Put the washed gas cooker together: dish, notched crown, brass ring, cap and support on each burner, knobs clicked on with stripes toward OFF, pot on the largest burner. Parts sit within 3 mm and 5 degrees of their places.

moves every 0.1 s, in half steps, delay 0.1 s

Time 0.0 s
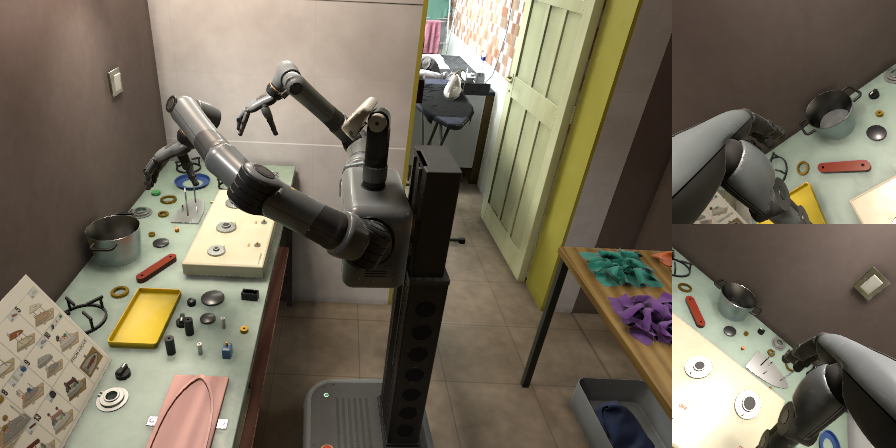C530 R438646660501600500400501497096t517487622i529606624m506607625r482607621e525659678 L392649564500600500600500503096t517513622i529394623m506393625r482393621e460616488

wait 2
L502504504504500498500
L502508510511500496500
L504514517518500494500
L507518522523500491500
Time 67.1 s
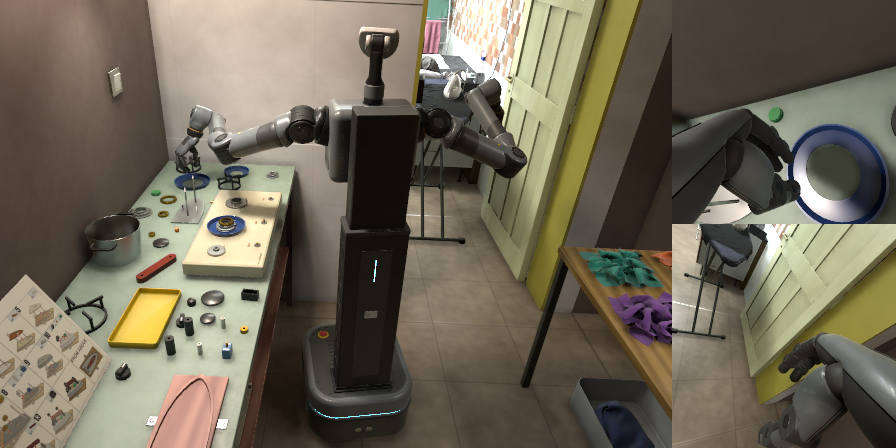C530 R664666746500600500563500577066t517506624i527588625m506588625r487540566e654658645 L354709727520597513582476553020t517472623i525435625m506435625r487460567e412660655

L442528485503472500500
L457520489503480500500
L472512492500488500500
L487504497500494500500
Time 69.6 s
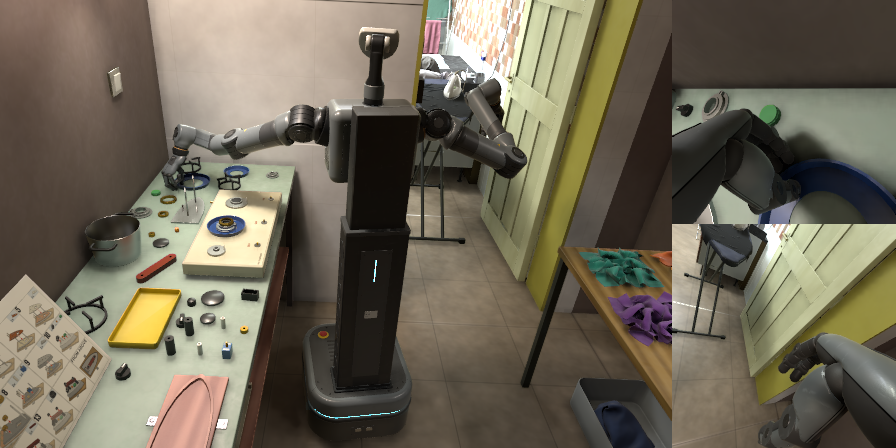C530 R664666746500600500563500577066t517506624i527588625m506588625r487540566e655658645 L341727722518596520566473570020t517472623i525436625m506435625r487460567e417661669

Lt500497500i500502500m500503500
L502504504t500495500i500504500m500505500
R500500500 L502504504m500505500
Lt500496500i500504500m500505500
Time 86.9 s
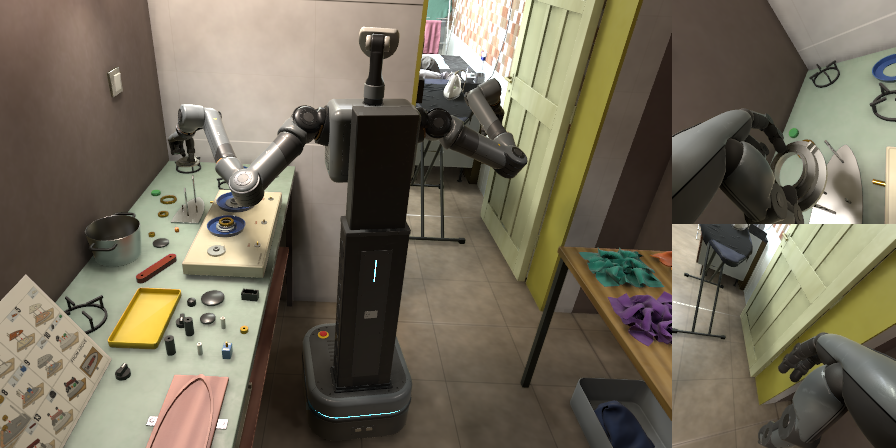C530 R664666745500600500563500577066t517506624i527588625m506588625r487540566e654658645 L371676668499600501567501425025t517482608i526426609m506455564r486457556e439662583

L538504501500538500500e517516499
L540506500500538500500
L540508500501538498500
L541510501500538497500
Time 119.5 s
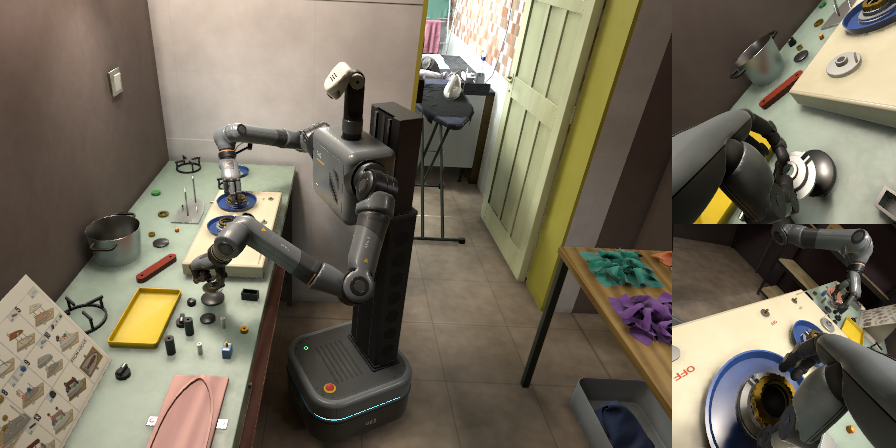C530 R414711667502600500523500403071t517503624i527590625m506590625r487541566e475681738 L418715534499600500589501454007t518470608i525440610m506455563r486457556e520703520

R483446538503512500500t500512500i499489500m500488500
R474454565506520500500t500512500i499489500m500488500e508484509
R464468585507526501500t500511500i499489500m500488500e518488510
R459482597509530502500t500510500i499488500m500487500e520492507 L500498500
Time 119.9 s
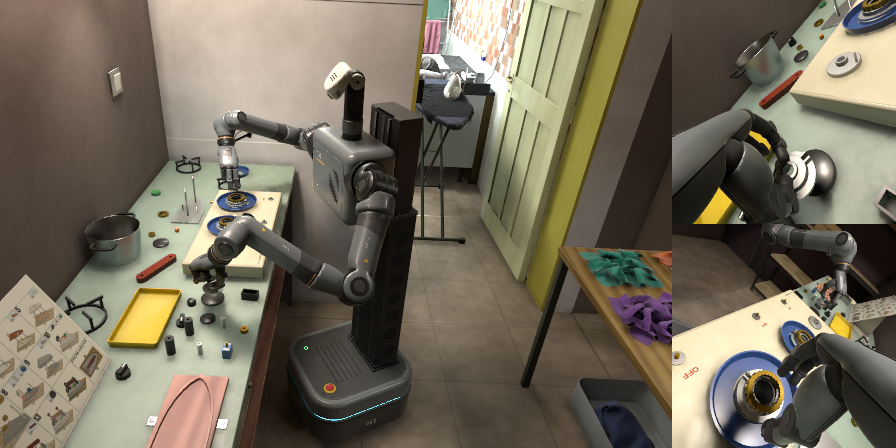C530 R410701675502600502515502401050t517513624i527580625m506579625r487540566e475679739 L418715533499600501589501454007t518470608i525440610m506455563r486457556e520703520

R460494600510532501500t500509500i499488500m500489500e520492507
R461500601510532501500t500509500i499494500m500494500e512492505
R461500601510532501500t500500499m500498499e513492506
R466500602511534499500t500505499i500495499m500496499r500500499
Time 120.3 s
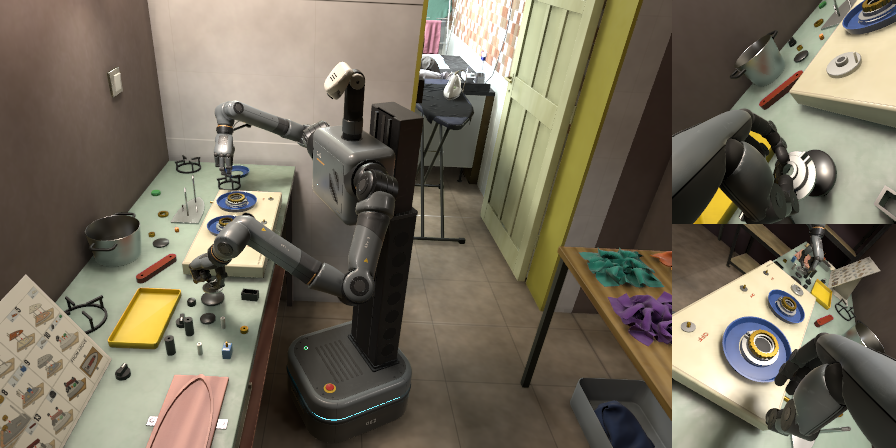C530 R402698697502600508491508401026t517524624i525567625m506566625r487540566e479678740 L418715533499600500589501454007t518470608i525440610m506455563r486457556e520703520

R467502603511534499500t500503500i500498500m500499500r500500501
R467506603510534498500t500504499i500497499m500498499r500499500
R468512602510534498500t500499500i500501500m500501500r500500501
R470516603510534498500t500500501
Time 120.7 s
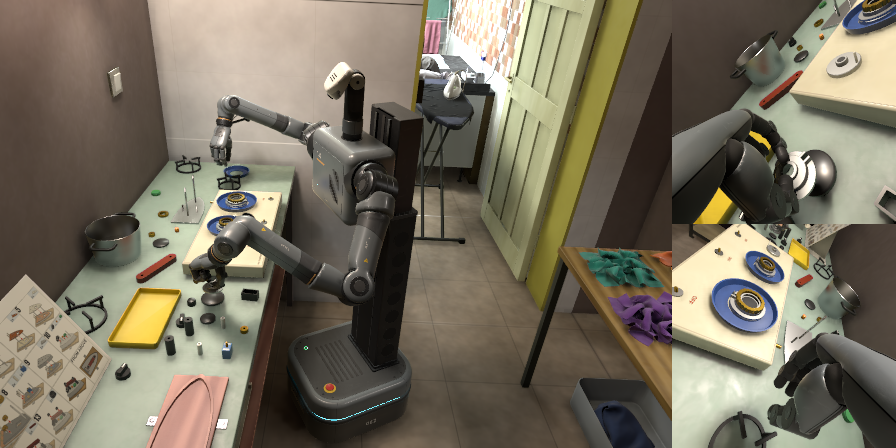C530 R395699720506599514467515407019t517528623i525564625m506564624r487540567e479675741 L418715533499600500589501454007t518470608i525440610m506455563r486457556e520703520

R473522603511534496500t500500501e493480505
R475534600511534496500e492482503
R479544592510532498500e489490501
R483554575508526497500
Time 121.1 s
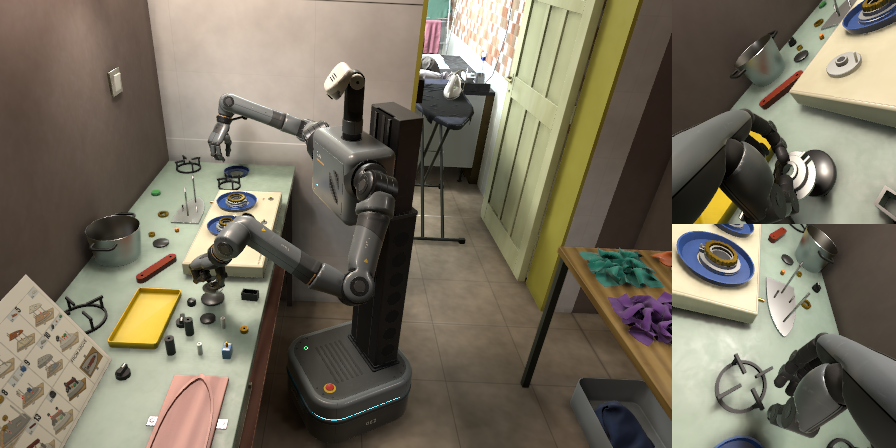C530 R389704742514597518445522420020t517528624i525565624m506565624r487540567e478672742 L418715533499600500589501454007t518470608i525440610m506455563r486457556e520703520

R487558555507518498500
R491550532504510498500
R497538513503504500500
R499520504502502501500
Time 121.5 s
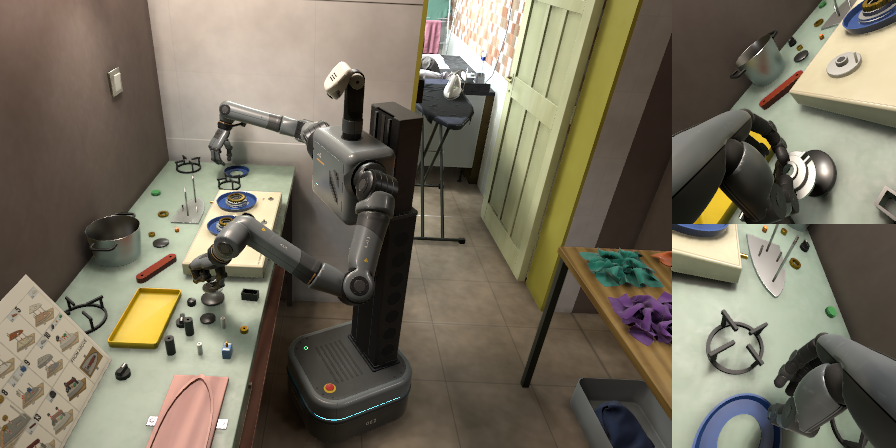C530 R387715755519596519435527429020t517528624i525565624m506565624r487540567e475673741 L418715534499600500589501454007t518471608i525440610m506455563r486457556e520703520

hold
hold
hold
Re500508497
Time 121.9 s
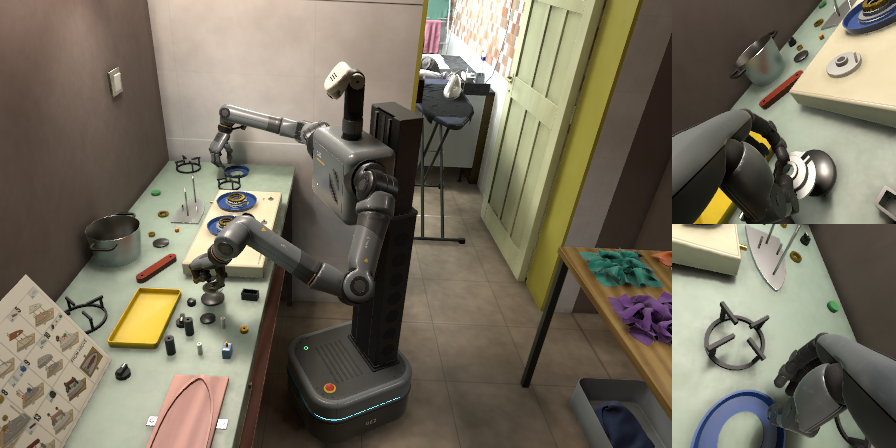C530 R387718755519596519434527430020t517528624i525565624m506565624r487540567e475674741 L418715533499600500589501454007t518471608i525440610m506455563r486457556e520703520

Re495526490
Re489542482
Re486542480 Lt501490496
hold
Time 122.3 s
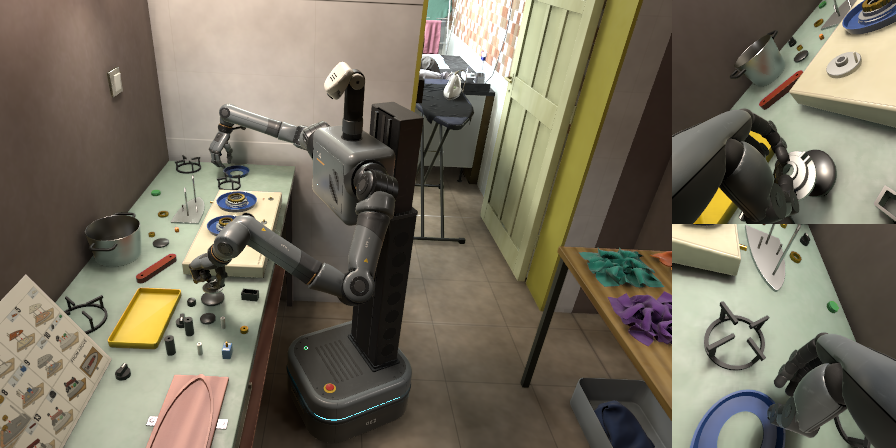C530 R387718755518596519434527430020t517528624i525565624m506565624r487540567e474679739 L418715533499600500589501454007t518471608i525440610m506455563r486457556e520703520

hold
hold
R500508500
R500518500
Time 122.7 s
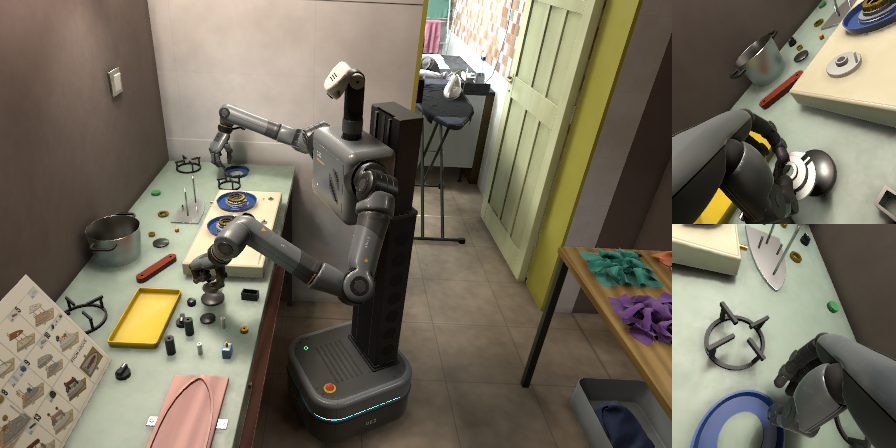C530 R387718755518596519434527430020t517528624i525565624m506565624r487540567e473681737 L418715533499600500589501454007t517471609i525441610m506455563r486457556e520703520

R499528502
R499534502
R500530500
R500524500
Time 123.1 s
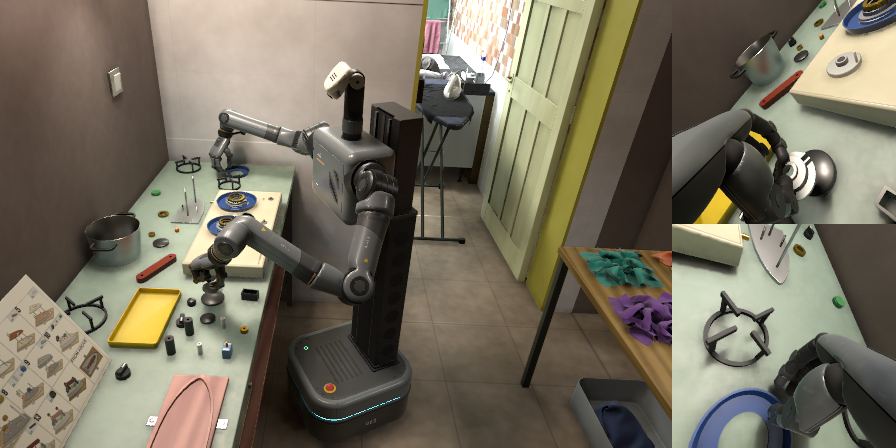C530 R387725755519596519434527430020t517528624i525565624m506565624r487540567e473683737 L418715533499600500589501454007t517471609i525441610m506455563r486457556e520703520

R500522500
R500522500
R500518500
R500514500
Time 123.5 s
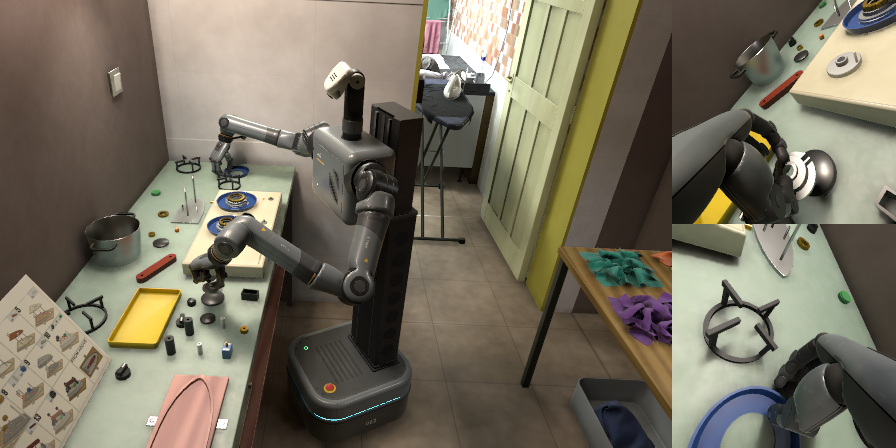C530 R386729755519596519434527430020t517528624i525565624m506565624r487540567e473685736 L418715533499600500589501454007t517471609i525441610m506455563r486457556e520703520

hold
hold
R502504501t500503500i500499501m500498501
Rt500506500i500497501m500496501
Ri500497500m500495500
